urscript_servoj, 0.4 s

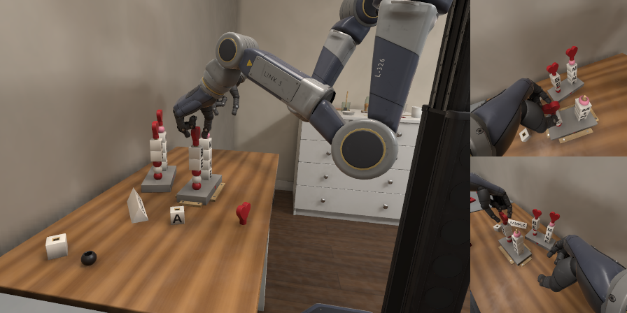R joints -17 32 51 96 20 -111 -39, 472 -198 202, -17 37 -91, 91 43 0, 27, tips 15 18 124, 15 76 125, 6 43 74, -10 40 66, -21 39 60. L joints 22 16 -44 105 10 -74 37, 491 48 177, 2 -38 -93, -100 -7 1, 16, tips 15 -25 124, 15 -69 126, 6 -44 71, -10 -41 62, -22 -40 57. Torso joints 665. Base. Camera 262 718 321, 18 -94 -28, -98 -19 2
servoj([-0.2964, 0.5529, 0.8934, 1.6805, 0.3559, -1.9398, -0.6860]) # right
rq_move(183) # right
set_thumb([0.015, 0.018, 0.124]) # right
set_index([0.015, 0.076, 0.125]) # right
set_middle([0.006, 0.043, 0.074]) # right
set_ring([-0.010, 0.040, 0.066]) # right
set_little([-0.021, 0.039, 0.060]) # right
servoj([0.3867, 0.2771, -0.7594, 1.8394, 0.1778, -1.3002, 0.6468]) # left
rq_move(212) # left
set_thumb([0.015, -0.025, 0.124]) # left
set_index([0.015, -0.069, 0.126]) # left
set_middle([0.006, -0.044, 0.071]) # left
set_ring([-0.010, -0.041, 0.062]) # left
set_little([-0.022, -0.040, 0.057]) # left
set_torso([0.665])
set_base([0.000, 0.000, 0.0000])

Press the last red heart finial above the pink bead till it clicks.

rq_move(184) # right
set_middle([0.006, 0.043, 0.075]) # right
set_little([-0.022, 0.039, 0.060]) # right
servoj([0.3999, 0.2779, -0.7510, 1.8545, 0.1911, -1.3169, 0.6297]) # left
rq_move(213) # left
set_middle([0.006, -0.043, 0.074]) # left
set_ring([-0.010, -0.041, 0.065]) # left
set_little([-0.022, -0.040, 0.059]) # left
set_base([0.000, 0.000, -0.0001])
